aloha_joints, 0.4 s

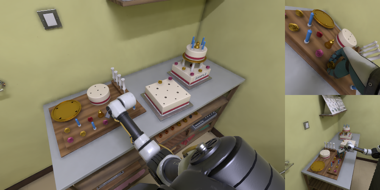R joints 17 8 89 12 -69 -8, 539 -264 53, 0 0 -100, 99 13 0, 24, tips 15 26 124, 24 64 126, 6 67 125, -10 40 66, -21 39 60. Torso joints 451. Base. Head -41 44. Camera 54 -58 717, 54 -47 -70, -66 -76 0
[0.300, 0.131, 1.552, 0.216, -1.210, -0.132, 0.25, 0.015, 0.026, 0.124, 0.024, 0.064, 0.126, 0.006, 0.067, 0.125, -0.010, 0.040, 0.066, -0.021, 0.039, 0.060, 0.451, 0.000, 0.000, 0.000, -0.715, 0.766]

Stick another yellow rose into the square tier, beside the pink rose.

[0.301, 0.131, 1.551, 0.215, -1.211, -0.132, 0.22, 0.015, 0.026, 0.124, 0.024, 0.062, 0.125, 0.006, 0.060, 0.125, -0.010, 0.040, 0.065, -0.021, 0.039, 0.060, 0.451, 0.000, 0.000, 0.000, -0.714, 0.766]
